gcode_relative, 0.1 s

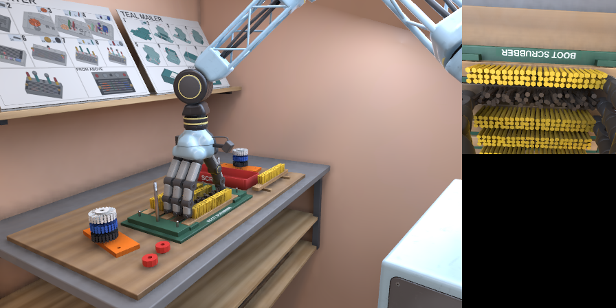R 703 3 60, 0 0 -100, -17 99 0, 152, tips 0 -94 175, 30 85 179, 0 86 178, -30 85 179. Camera 67 575 376, 66 -72 -24, -74 -67 -2

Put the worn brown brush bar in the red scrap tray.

G91 G1 X0.0 Y0.0 Z0.0 A0.0 B0.0 C0.0 S141.9
M100 (index) 0.0 1.3 -0.6
M100 (ring) 0.0 1.3 -0.6
